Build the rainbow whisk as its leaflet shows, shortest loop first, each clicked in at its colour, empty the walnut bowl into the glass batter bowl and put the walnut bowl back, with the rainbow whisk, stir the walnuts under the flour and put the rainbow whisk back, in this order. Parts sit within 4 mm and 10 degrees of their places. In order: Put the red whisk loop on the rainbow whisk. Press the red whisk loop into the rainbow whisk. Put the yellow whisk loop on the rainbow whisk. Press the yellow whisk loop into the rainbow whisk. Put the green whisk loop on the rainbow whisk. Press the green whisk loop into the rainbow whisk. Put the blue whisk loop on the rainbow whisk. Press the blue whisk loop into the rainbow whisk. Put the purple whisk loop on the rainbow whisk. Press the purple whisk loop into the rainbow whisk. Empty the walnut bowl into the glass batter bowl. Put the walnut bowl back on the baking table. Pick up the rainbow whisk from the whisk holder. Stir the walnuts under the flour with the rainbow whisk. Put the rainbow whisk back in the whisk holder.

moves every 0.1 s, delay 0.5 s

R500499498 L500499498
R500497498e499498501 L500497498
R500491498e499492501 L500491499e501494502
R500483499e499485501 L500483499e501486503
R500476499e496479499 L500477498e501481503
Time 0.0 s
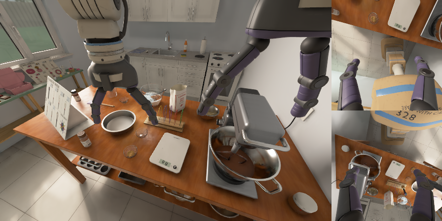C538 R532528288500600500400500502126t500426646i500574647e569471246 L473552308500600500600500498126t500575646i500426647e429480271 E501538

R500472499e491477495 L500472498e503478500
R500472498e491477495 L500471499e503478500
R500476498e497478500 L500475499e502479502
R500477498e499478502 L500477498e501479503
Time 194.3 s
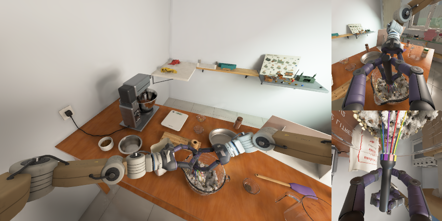C538 R533632323414549488513500401014t500485645i500515645e612563284 L528613322594516530531498405015t500515645i500484646e410586286 E501538

hold
hold
hold
hold
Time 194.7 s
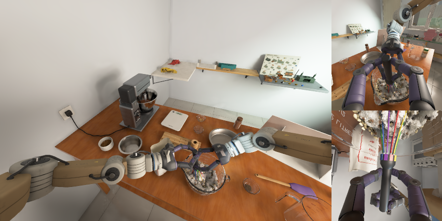C538 R533632323414549488513500401014t500485645i500515645e612563284 L528613322594516530531498405015t500515645i500484646e410586286 E501538

hold
hold
R503494517 L507494514
R512489531 L516490529
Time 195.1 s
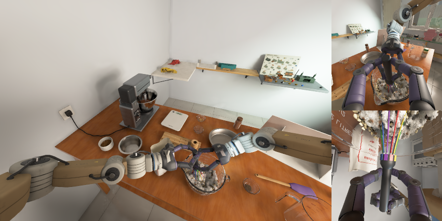C538 R533632323414549488513500401014t500485645i500515645e612563284 L528613322594516530531498405015t500515645i500484646e410586286 E501538

R525486534 L528487530
R535486523 L537487519
R541487504 L542488500e540495507
R543489486 L541490482e535499502
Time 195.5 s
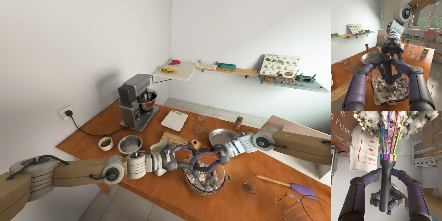C538 R534632323414549488514500401014t500485645i500515645e612563284 L528613323594516530531498405015t500515645i500484646e410586286 E501538

R534493469 L530494466e522506496
R520497458 L515499456e507512491
R501502455 L494503455e490515489
R483506458 L478507459e477515488
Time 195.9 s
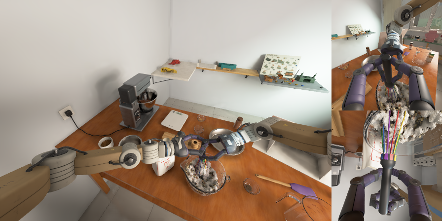C538 R545628333413548488514500401014t500485645i500515645e607560287 L542608333594516530530498405015t500515645i500484646e423583290 E501538

R468509470 L464510471e466511489
R460509483 L457511485e462506491
R458509499 L457510502e463499495
R459508513 L460509516e469493499
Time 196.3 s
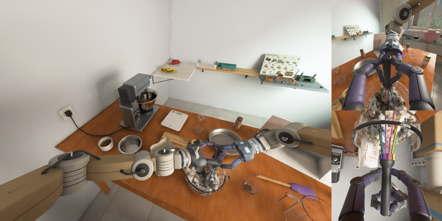C538 R556626321413549489513501401014t500484645i500515645e619556279 L553607319594516530530499405015t500516645i500484646e432585290 E501538

R468505527 L472506528e482489504
R480503536 L484504536e496488508
R500501539t500521487i500472482 L498502539e510490511
R514499536 L512500534e523492512
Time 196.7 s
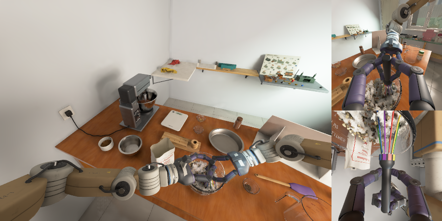C538 R544630311414549489513501401014t500485645i500515645e624559274 L539611310594516530531499405015t500516645i500484646e419590285 E501538

R527497528t500496504i500506506 L526498525t500472485i500544469
R535496517t500496504i500504505 L533497514
R526496507t500497504i500507504 L523497504
R512498501t500502502
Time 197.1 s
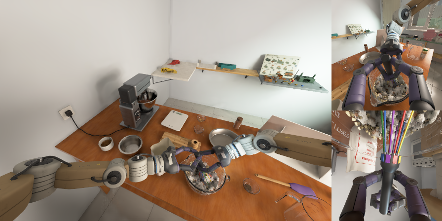C538 R534633323413549488514500401000t500494642i500503640e613563283 L530614322594515530530498405015t500515645i500484647e412587286 E501538

Rt500504500i500498498 L497499498
Rt500508496i500481492 Lt500473486i500545468
Rt500517489i500464481
Rt500524483i500453468
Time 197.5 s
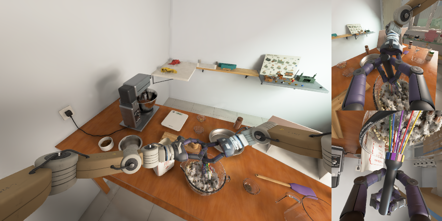C538 R544633332413548488514501401006t500491645i500514648e606563288 L541614332594515529530497405015t500515645i500483647e424585290 E501538

R499498498500500500500t500523484i500455468 L499499499500500500500
R500498499i500457470 L499499499
hold
hold
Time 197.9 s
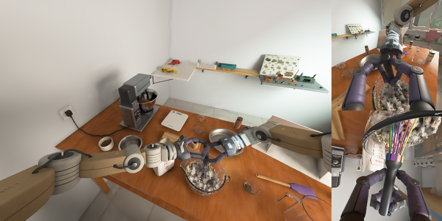C538 R545633333413549488514500401002t500496644i500515648e606562288 L542613332594516530530497405015t500515645i500483647e426585290 E501538

hold
hold
hold
Rt500498501i500492497
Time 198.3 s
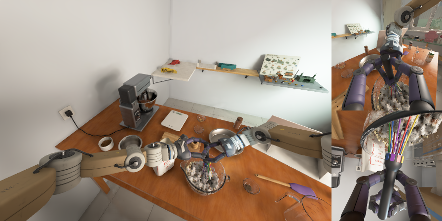C538 R544633332413548488514500401000t500500642i500508645e606563288 L543613332594516529530496405015t500515645i500483647e427585290 E501538

R499498498t500509495i500476487 L496500498
Rt500519487i500462473
Rt500523485i500460470
Ri500461471
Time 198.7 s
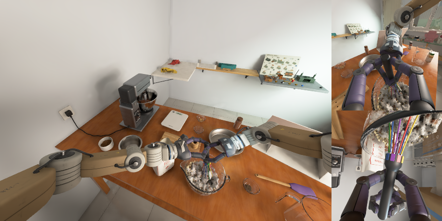C538 R544633332413548488514500401000t500500642i500508645e606563288 L543613332594516529530496405015t500515645i500483647e427585290 E501538

R499498498
Rt500521485 Lt500474487i500545467
Rt500520485i500462471
Rt500519485i500463471
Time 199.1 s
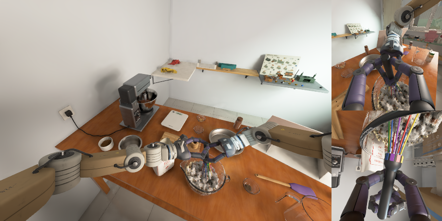C538 R543633332413548488514500401000t500499642i500507645e606563288 L542613332594516529530496405015t500515645i500483647e426585290 E501538

Ri500463471
R499498498t500518486i500464472
Rt500518486i500465472
Rt500517486i500466472
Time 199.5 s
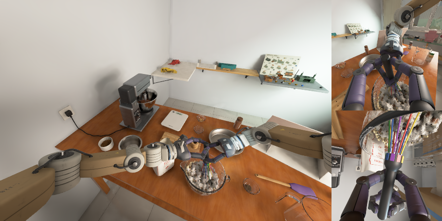C538 R543633332413548488514500401000t500499642i500507645e606563287 L542613332594516529530496405015t500515645i500484647e426585290 E501538

Rt500517486i500467473
Rt500506494i500481487
Rt500490502i500503501
Rt500477504i500520504
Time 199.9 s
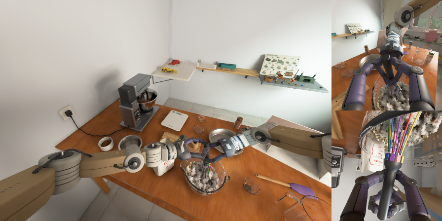C538 R543633332413548488514500401000t500498641i500507645e606563287 L542613332594516529530496405015t500515645i500484647e426585290 E501538

Rt500471505i500528505
Rt500480503i500524503
Rt500492501i500511500
Rt500499501i500501499
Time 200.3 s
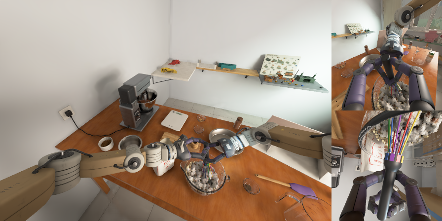C538 R543633332413548488514500401000t500496639i500506644e606563287 L542613332594516529530496405015t500515645i500484647e426585290 E501538

Rt500501501
Rt500502501i500497500
Ri500498500
Rt500502500i500498499
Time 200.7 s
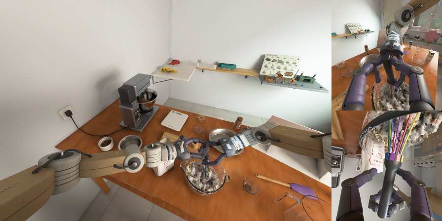C538 R543633332413548488514500401047t500468644i500532648e606563287 L542613332594516529530496405015t500515645i500484647e426585290 E501538

hold
Rt500501500i500499499
R498498498i500499500
Rt500501500 Li500546466
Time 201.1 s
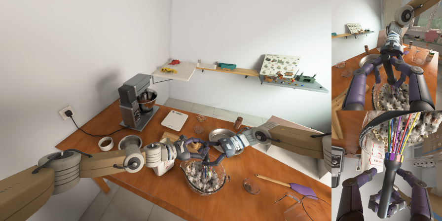C538 R543633332413548488514500401044t500469645i500530648e606563287 L542613332594516529530496405015t500515645i500484647e426585290 E501538

hold
Rt500501501i500499500
hold
hold
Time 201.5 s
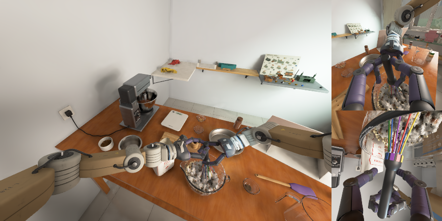C538 R543633332413548488514500401041t500471645i500528647e606563287 L542613332594516529530496405015t500515645i500484647e426585290 E501538

hold
hold
R502498494 L498498493
R504498489 L497498487502500500500
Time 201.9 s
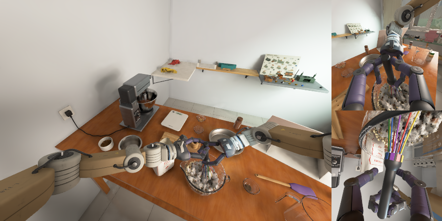C538 R543633332413548488514500401039t500472646i500528647e606563287 L542613332594516529530496405015t500515645i500484647e426585290 E501538

R504497483 L496499480
R502497479 L495499476502499500500
R501497480 L495499478502499500500
R500498485 L496498483502500501500
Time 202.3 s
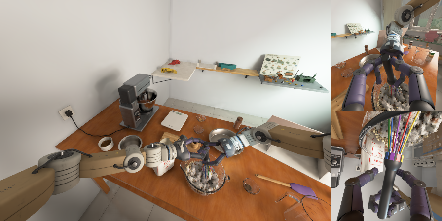C538 R543633331413548488514500401039t500472646i500527647e606563287 L542613332594516529530496405015t500515645i500484647e426585290 E501538

R499498491 L498498490
hold
Lt500471485i500543468
hold
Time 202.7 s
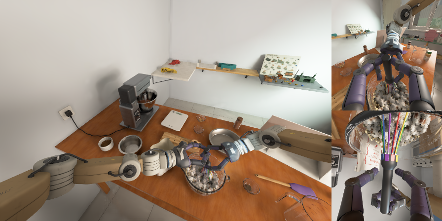C538 R545633325413549488514500401039t500472646i500527647e612562283 L540613324594516530531498405015t500516645i500485646e422587288 E501538

hold
hold
hold
hold
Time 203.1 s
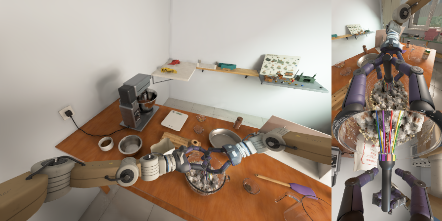C538 R545633322413548488514500401039t500472646i500527647e615561281 L540613321594516530531500405015t500517646i500485646e421588287 E501538

hold
hold
hold
hold
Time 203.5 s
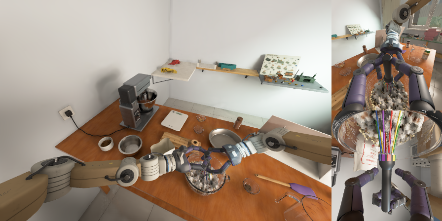C538 R545633322413548488514500401039t500472646i500527647e615561281 L540613321594516530531500405015t500517646i500485646e421588287 E501538

hold
hold
hold
hold
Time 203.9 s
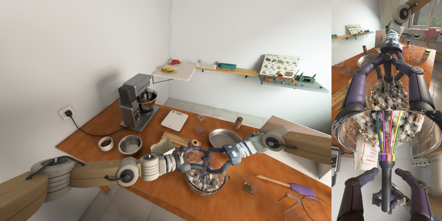C538 R545633322413548488514500401039t500472646i500527647e615561281 L540613321594516530531500405015t500517646i500485646e421588287 E501538

hold
hold
Li500543470
hold
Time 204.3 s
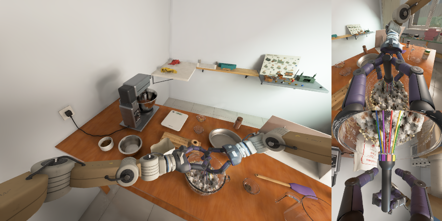C538 R545633322413548488514500401039t500472646i500527647e615561281 L540613321594516530531500405015t500517646i500485646e421588287 E501538

hold
hold
R500498499
R503497499
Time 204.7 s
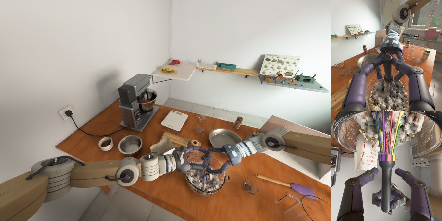C538 R545633322413548488514500401039t500472646i500527647e615561281 L540613321594516530531500405015t500517646i500485646e421588287 E501538

R506496499
R505496499
hold
hold
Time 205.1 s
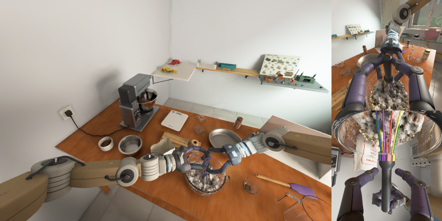C538 R545633322413548488514500401039t500472646i500527647e615561281 L540613321594516530531500405015t500517646i500485646e421588287 E501538

Rt500506500i500495500
hold
Rt500506500i500495500
Rt500506500i500495500
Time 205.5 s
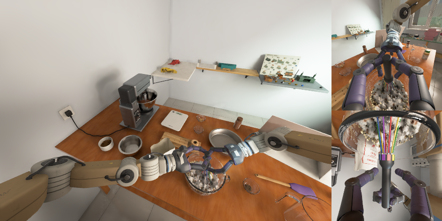C538 R547632323413548488514500401039t500472646i500527647e616560281 L540613321594516530531500405015t500517646i500485646e420588287 E501538

Rt500506500i500495500
Rt500506500i500495500
Rt500501500i500495500
Rt500500499i500495500
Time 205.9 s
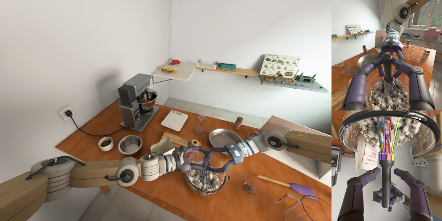C538 R547632323413548488514500401030t500477646i500524647e616560281 L540613321594516530531500405015t500517646i500485646e421588287 E501538

Rt500513494i500484493
Rt500526488i500469483
Rt500534481i500459472
Rt500532482i500459473 L498499499
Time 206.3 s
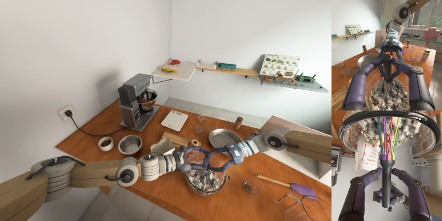C538 R547632323413548488514500401019t500483647i500519647e616560281 L540613321594516530531500405015t500517646i500485646e420588287 E501538

hold
hold
hold
hold
